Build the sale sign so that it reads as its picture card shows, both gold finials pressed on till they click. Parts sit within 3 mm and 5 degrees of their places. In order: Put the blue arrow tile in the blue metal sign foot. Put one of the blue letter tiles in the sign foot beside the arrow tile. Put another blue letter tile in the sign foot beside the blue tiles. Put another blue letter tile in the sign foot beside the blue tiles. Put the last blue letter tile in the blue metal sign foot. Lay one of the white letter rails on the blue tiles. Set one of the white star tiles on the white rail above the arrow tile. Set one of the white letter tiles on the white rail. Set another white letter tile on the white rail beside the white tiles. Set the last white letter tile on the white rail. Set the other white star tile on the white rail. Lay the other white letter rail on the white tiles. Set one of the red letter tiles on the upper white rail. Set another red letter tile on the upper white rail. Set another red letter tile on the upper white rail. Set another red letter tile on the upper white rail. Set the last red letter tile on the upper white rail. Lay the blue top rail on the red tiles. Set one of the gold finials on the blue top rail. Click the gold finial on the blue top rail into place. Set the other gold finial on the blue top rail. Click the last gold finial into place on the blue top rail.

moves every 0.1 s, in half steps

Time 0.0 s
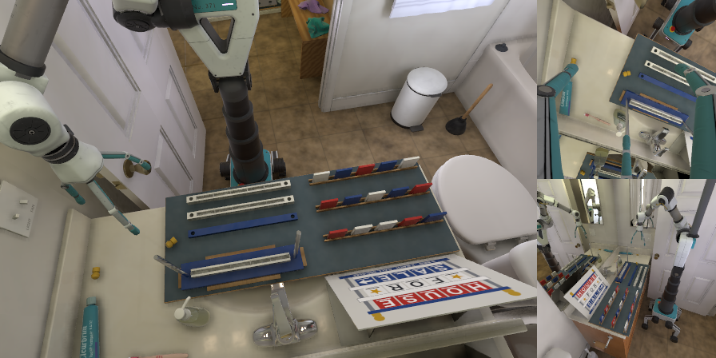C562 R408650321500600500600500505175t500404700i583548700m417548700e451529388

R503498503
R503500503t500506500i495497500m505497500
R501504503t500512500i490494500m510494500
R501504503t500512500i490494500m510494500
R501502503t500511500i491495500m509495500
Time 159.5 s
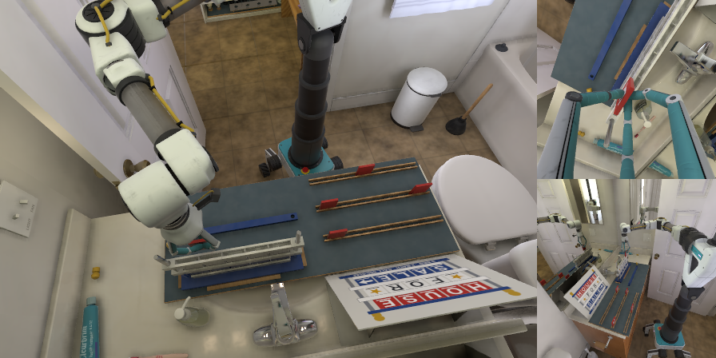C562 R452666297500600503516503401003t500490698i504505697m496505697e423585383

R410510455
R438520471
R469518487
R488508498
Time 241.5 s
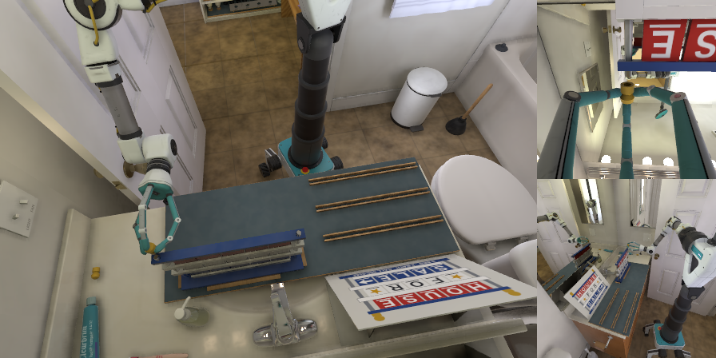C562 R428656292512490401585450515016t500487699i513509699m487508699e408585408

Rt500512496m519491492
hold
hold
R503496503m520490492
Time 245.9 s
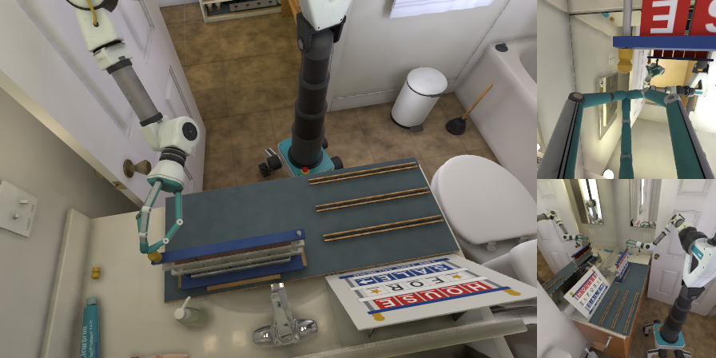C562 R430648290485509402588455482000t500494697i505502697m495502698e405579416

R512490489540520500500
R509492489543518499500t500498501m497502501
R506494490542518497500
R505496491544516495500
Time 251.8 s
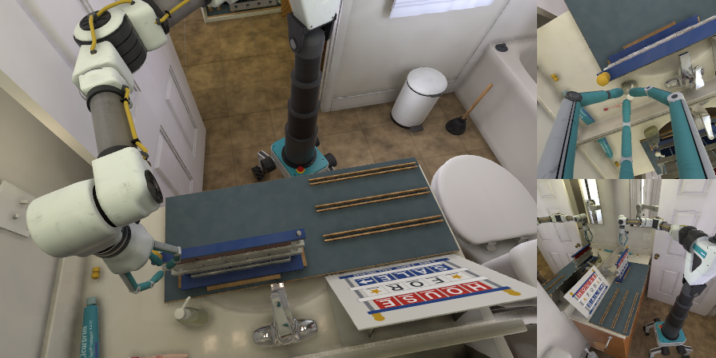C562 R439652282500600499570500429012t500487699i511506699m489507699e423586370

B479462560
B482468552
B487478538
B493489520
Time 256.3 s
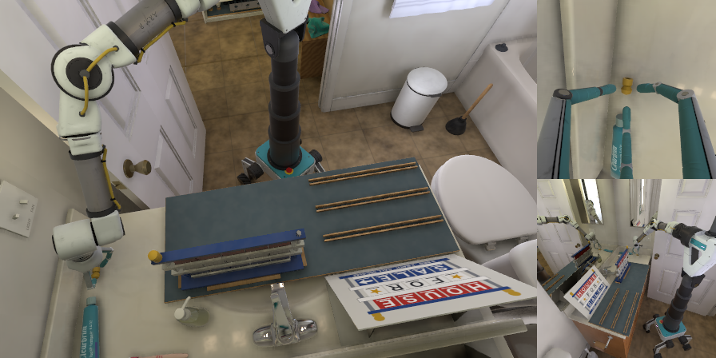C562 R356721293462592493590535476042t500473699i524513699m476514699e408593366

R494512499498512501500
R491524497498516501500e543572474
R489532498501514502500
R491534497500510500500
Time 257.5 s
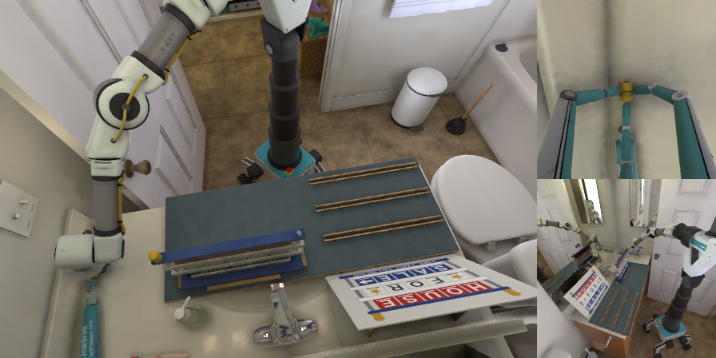C562 R352731292462592497587535467023t500482700i516509699m484509699e419611362

Rt500519494i477487491m524486491
Rt500532486i461478479m538478479
R505488508t500535484i458476476m541476476
R513472508t500530487i463478480m537478480
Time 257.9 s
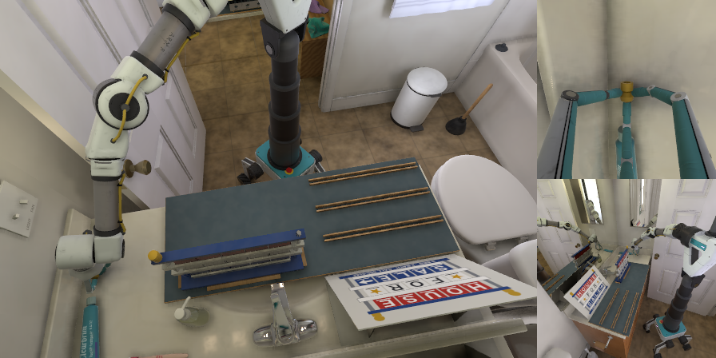C562 R352731292461592497587536467016t500486697i512508698m488508698e419611362

R524454511498498501500m537477479
R545448514497498502500
R568452520496496501500
R595466524493492500500
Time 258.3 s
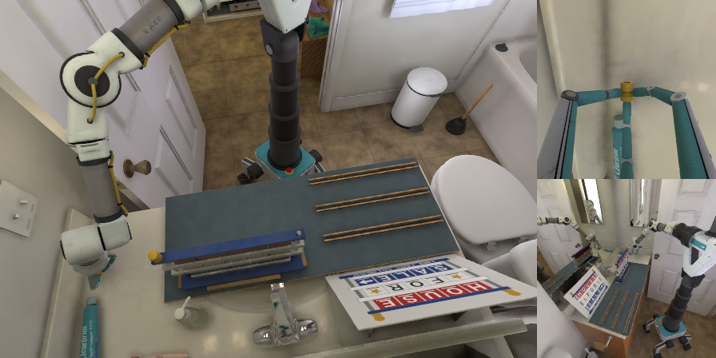C562 R360723293460592495588536468016t500486697i512508698m488508698e411596364

R615478530490490499500
R628488536487488499500
R630492542484486498500t500528489i463478480
R629496547482486498500t500532486i458476475m543475474
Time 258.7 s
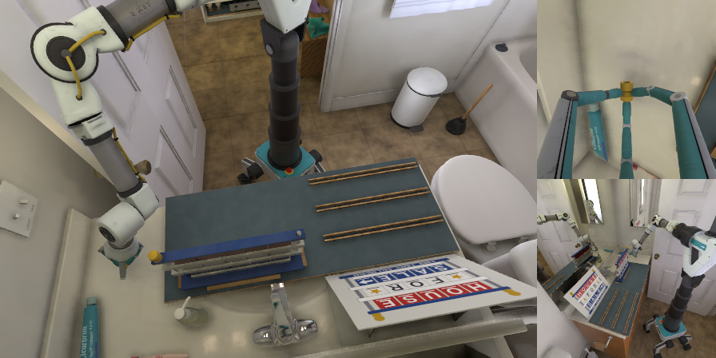C562 R382721298461591484590534472015t500486697i512507698m488508698e405585369

R624498555481486496500t500536483i453473470m547472469
R623502561481488496500t500540480i449471465m552470464
R619502566480488494500
R618504571477486494500t500533486i456475473m545473472
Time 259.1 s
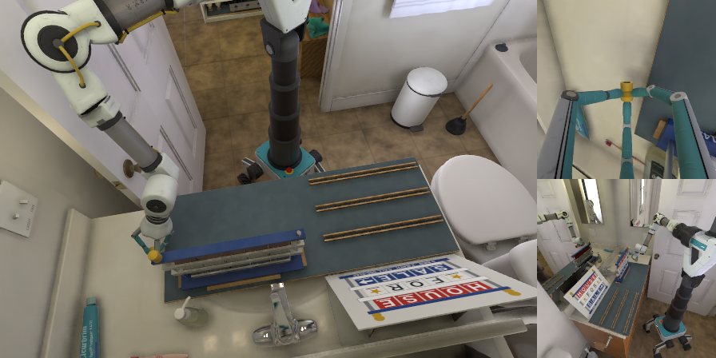C562 R404721307464588470592529475014t500487696i512508698m488508698e402580372

R615502573474486493500t500528488i460477477m540475476
R612502577473486491500t500526490i463479480m538477479
R611500575470488491500
R611496575466488489500
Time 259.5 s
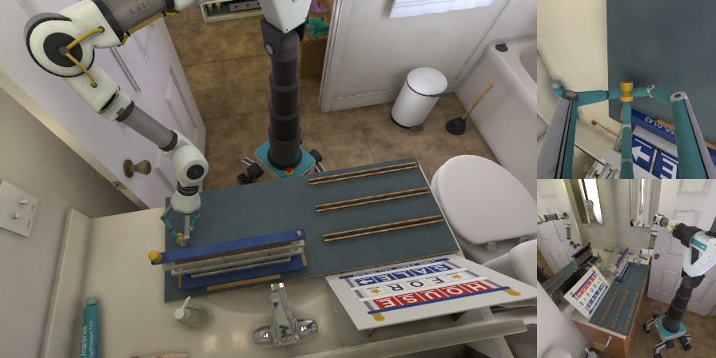C562 R424722319470583453595522478015t500487697i512508698m488508698e403582371

R612490573465488487500
R611482568463486484500
R613472560462488482500
R611462549461488480500
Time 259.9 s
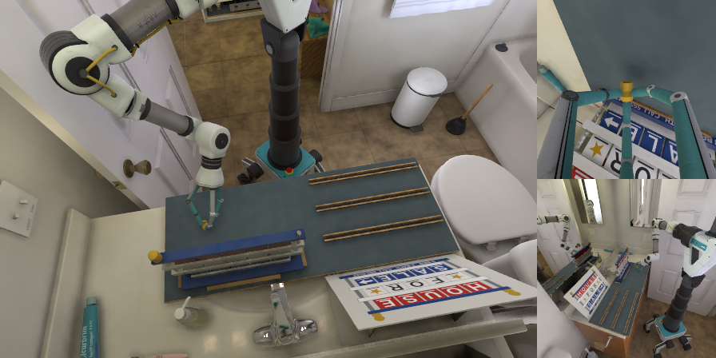C562 R444718329482573433598508482015t500487697i512507698m488508698e405590369

R611454538460490479500i462480479m539478478e525560484
R606444524461490477500t500531487i457477475m543475474
R606434509461492477500t500535484i452474470m548472469
R600428497463494476500t500534485i453475471m547472470
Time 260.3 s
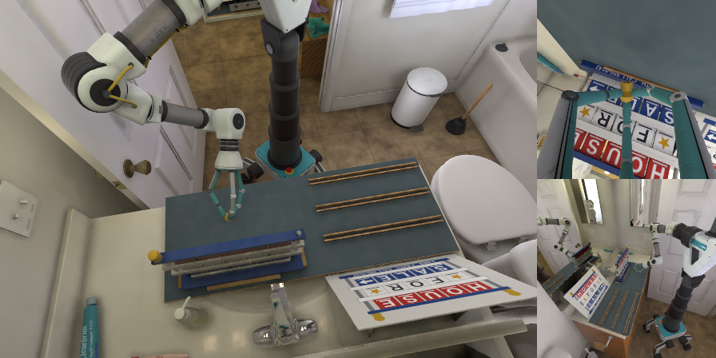C562 R464707331495557418599491488015t500487697i512508698m488508698e410601367

R598424486466494477500t500527490i461480479m539477478
R592420476469494477500t500526490i462480479m539478478
R589416468470494479500
R586414463471496478500
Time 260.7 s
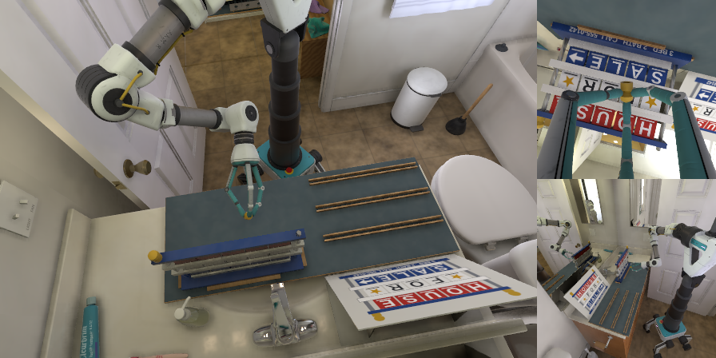C562 R481692326505540408597476494015t500487697i512508698m488508698e414607365

R584414457474496479500
R581414452477496479500
R579412449477496479500
R576412448478498481500
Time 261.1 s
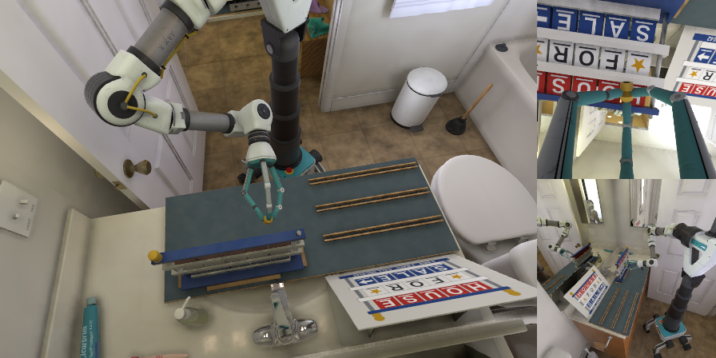C562 R495676317511526404593463500015t500487697i512508698m488508698e417608362

R575412446478498481500
R574414445481498481500e521496481
R569416445482498483500e523494480
R559426455486498485500e520492482
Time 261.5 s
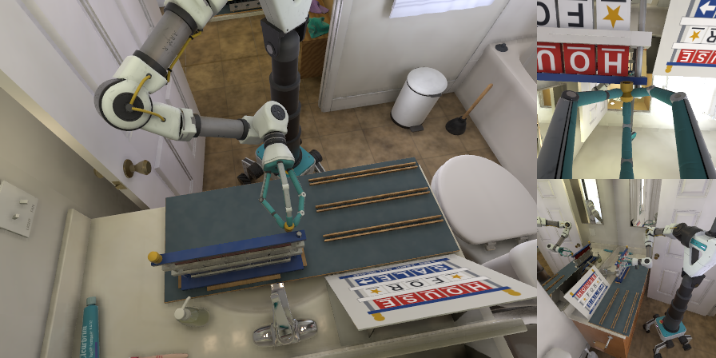C562 R508660307513513402588453506015t500487697i512508698m488508698e422609359

R545442466488498489500t500528489i459479477m542477475
R527466480493498493500i459481478m540477476
Rt500526490i459483479m537477478
hold
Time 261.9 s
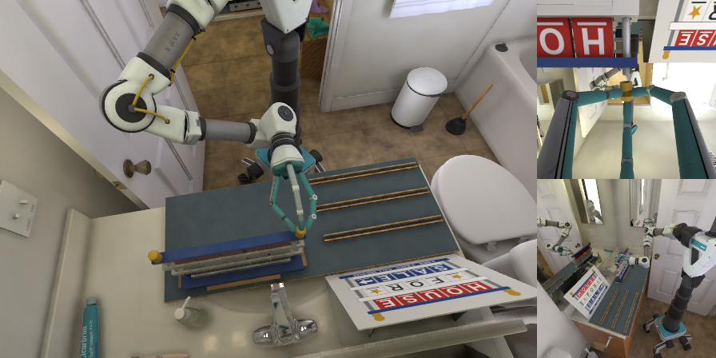C562 R513655303515509401586450508015t500487697i512507698m488508698e424609357

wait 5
R499498503
hold
R501498502
hold
hold
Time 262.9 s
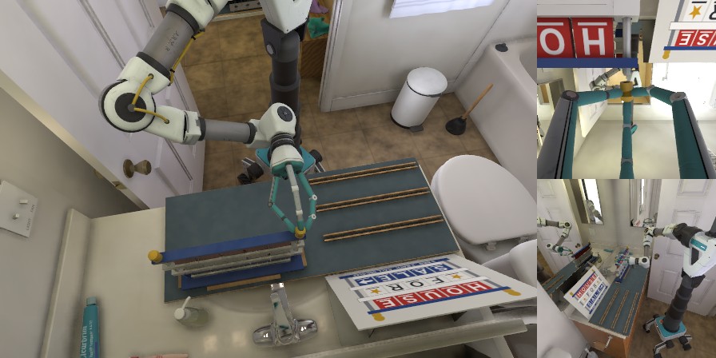C562 R513655302515509401586450508015t500486697i512507698m488508698e424609357

R500500507501500497500
R500506512
R498510516502500496500i459483478m539477477
R498510516
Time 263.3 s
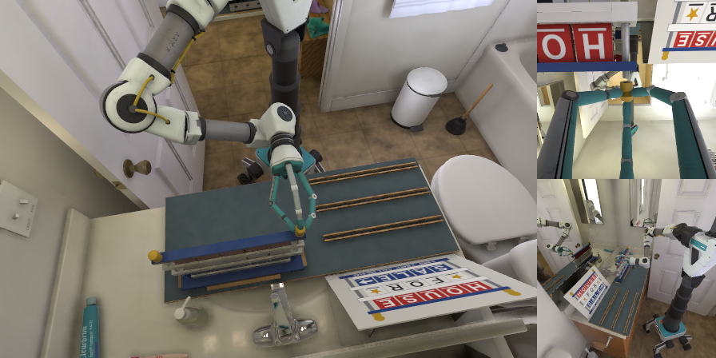C562 R513656304515510402585448508015t500487697i512508698m488508698e424610357

hold
R500502507502500499500
R501504504
R499510503
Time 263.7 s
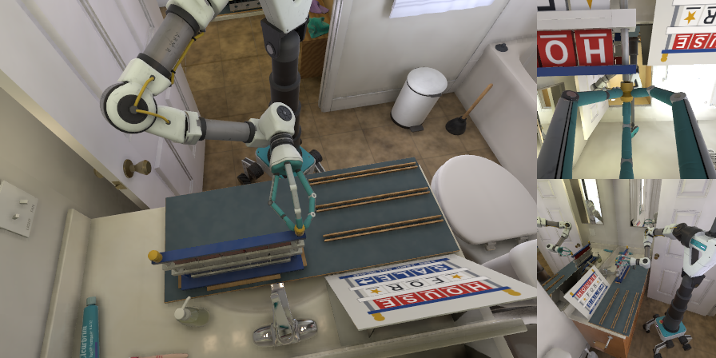C562 R512658305515510402585448507015t500487697i511508698m488508698e424610357

R499514503
R502514503
hold
hold
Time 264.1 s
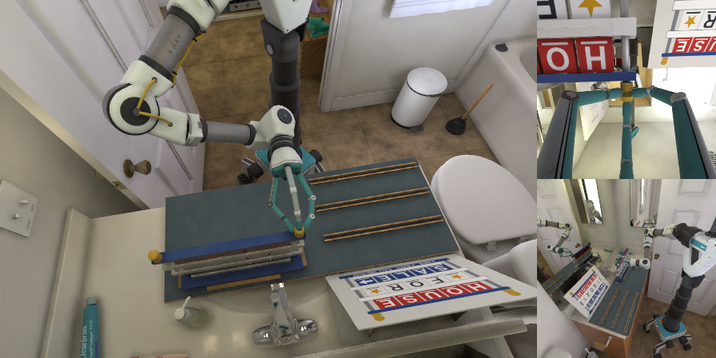C562 R512660304515510402585448507015t500487697i511508698m488508698e425612358

R501498504
R501498504t500528489i458481476m542476474
Rt500532487i453478472m547474470
Rt500526490i461482479m539478478
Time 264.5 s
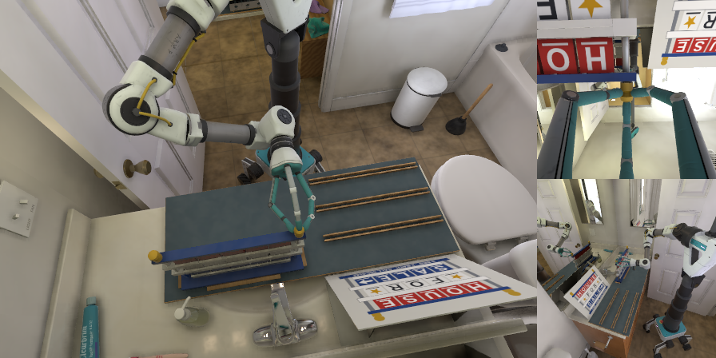C562 R512660304515510402585448507015t500487697i511508698m488508698e425612358

Rt500509497i486494495m514492495
Rt500499500i501500500m499500500
Rt500499500i501501500
Rt500498500i501501500m499501500
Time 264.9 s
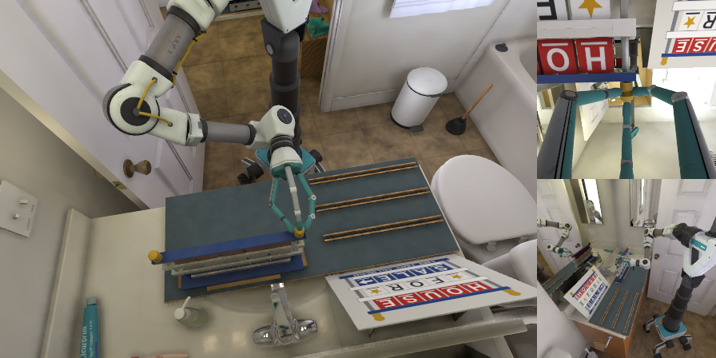C562 R513660305515510402585448507020t500484698i514509698m486509698e425612358

Rt500498500i501501500m498501500
Rt500494500i505503500m494503500
Rt500492501i506503500m494503500
Ri505503501m495502501
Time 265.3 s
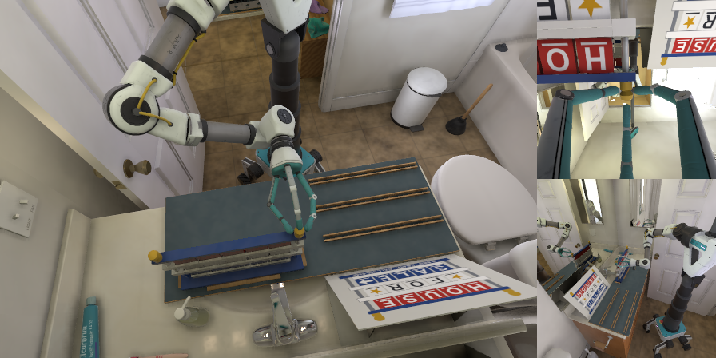C562 R513660305515511402585448507033t500477698i519512698m480512699e425612358

Rt500497502i503501501
R501494504t500499501
R499480510i501500500
R498464516t500502500i498499500m502499500
